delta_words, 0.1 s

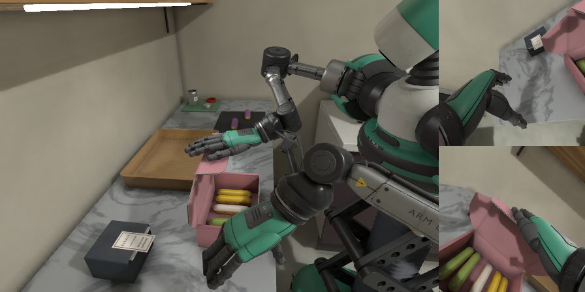R -13 389 574, -45 89 -5, -89 -45 -9, 30, tips 55 104 75, 27 144 96, 5 153 102, -18 144 97, -40 123 85. L 25 380 280, -1 100 0, 99 1 10, 96, tips 15 12 123, 21 -106 124, 4 -106 125, -13 -107 122, -28 -104 102. Base. Camera 564, -3 48 88, 100 5 0

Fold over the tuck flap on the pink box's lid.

R left 6 down 7 away 1 tipaway 1 tipleft 5 open 1t498501500i500500500m500499501r500501500l500499500 L down 1 tipaway 0 B500500500
